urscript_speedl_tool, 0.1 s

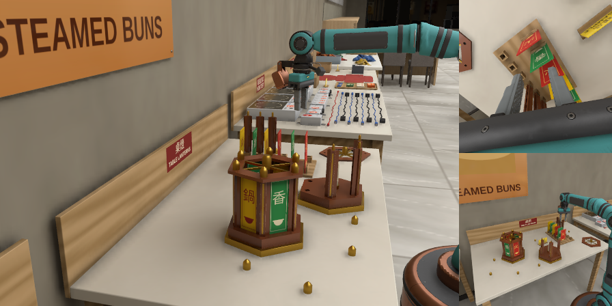R 257 323 1626, 0 100 -1, -60 -1 -80, 38. Camera 580, 0 29 96, 100 0 0

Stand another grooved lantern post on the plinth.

speedl(in_tool([-0.246, -0.142, 0.007, 0.07, 0.00, -0.78]), a=5)
rq_move(167)
